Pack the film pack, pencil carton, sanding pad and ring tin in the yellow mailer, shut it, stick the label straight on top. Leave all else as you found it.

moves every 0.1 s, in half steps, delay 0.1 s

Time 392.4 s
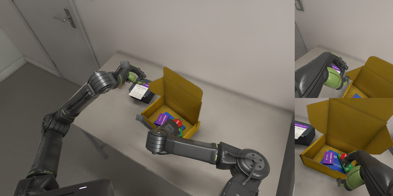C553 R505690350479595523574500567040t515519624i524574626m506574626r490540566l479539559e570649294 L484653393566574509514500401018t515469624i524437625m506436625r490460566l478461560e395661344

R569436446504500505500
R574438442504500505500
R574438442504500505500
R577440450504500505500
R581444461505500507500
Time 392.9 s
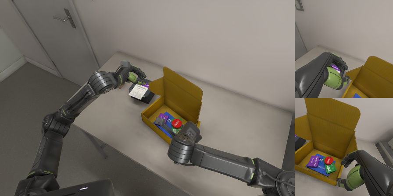C553 R524674336475593527574500567040t515519624i524574626m506574626r490540566l479539559e587642271 L484652392566574509514500401018t515469624i524437625m506436625r490460566l478461560e395661344

R591458489508500510500 L503502507500502500500e498494501
R595474522512502513500 L509508518500504500500e503496501
R593490549513502516500 L513512523500506500500e509504501
R584500559515502516500 L514514524500508500500
R568502550513502510500 L512512523500508500500
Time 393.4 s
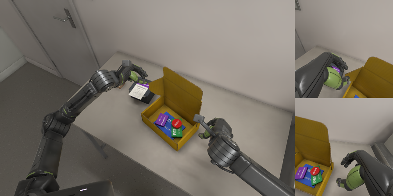C553 R548666340465587535574503567040t515519624i524574626m506574626r490540566l479539559e594644248 L487655396566575507511500401018t515469624i524437625m506436625r490460566l478461560e397661344

R545500536509500507500 L509508518502506499500
R520498518 L504504509
hold
hold
hold
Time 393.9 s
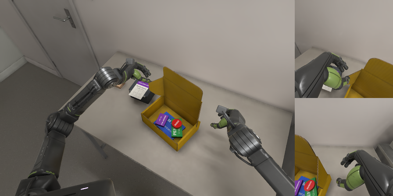C553 R557666347461583540574502567040t515519624i524574626m506574626r490540566l479539559e595645246 L489657400567574505507500400018t515469624i524437625m506436625r490460566l478461560e398661344

hold
hold
R496500500
R494498500
hold
hold
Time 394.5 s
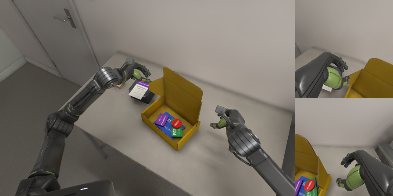C553 R556667347461583540574502567040t515519624i524574626m506574626r490540566l479539559e594645246 L489657400567574505507500400018t515469624i524437625m506436625r490460566l478461560e398661344

hold
L507510501
L517522504
L524530506
R496498501 L527530504t500496500i500505500m500504500
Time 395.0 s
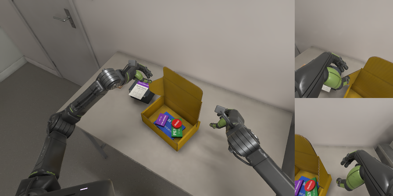C553 R556667347461583540574502567040t515519624i524574626m506574626r490540566l479539559e594645246 L492661401567574505507500400018t515469624i524437625m506436625r490460566l478461560e400663344

R490498513500496500500 L525528503
R482498525500490500500 L520522501i500506500m500504501
R477498533501486502500 L511512500t500497500i500506499m500504500
R476498536501486502500 Lt500497500i500506500m500505500
R475498534500486500500 L497498499t499497500i500505500m500506500
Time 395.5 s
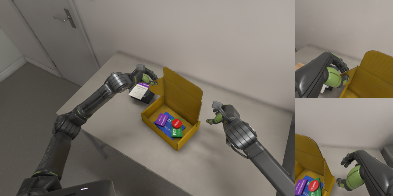C553 R552667354457583536568503573040t515519624i524574626m506574626r490540566l479539559e593646253 L497666401567574505507500400005t516464624i524446625m506443625r490460566l478461560e404665344

R475498529500488500500 Lt499497500i499504500m500505500
R478496520500494500500 Li499501500m500505500
R480496510500498500500 Lt501490496i498506497m499504497r500500499l501499499
R484498504 L498498494499492498500t503479491i497511495m499508494r500500497l501500497
R488498503500498500500 L498498490499482498500t504471486i496515493m499512492l501500497
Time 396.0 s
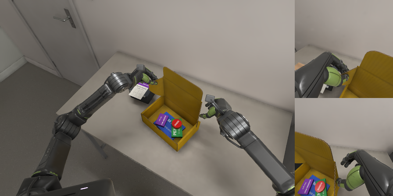C553 R547667359455583533564504577040t515519624i524574626m506574626r490540566l479539559e592646260 L497666401567574506509500400000t515461623i523448625m506448624r490460565l479461559e404666344

R487498501500496500500 L500498485501474497500t504473487r500500497l501500497
R486498502502496499500 L501500482501470497500i498515493r500500497l501499497
R486498502502496499500 L501500482501466497500t504473487r500500497e524500501
R486498503500494500500 L504500483501464497500m496512493r500500497l500500498
R487498505500494500500t502501501 L506498483500464496500i493512495m496513493r500500497l500500498
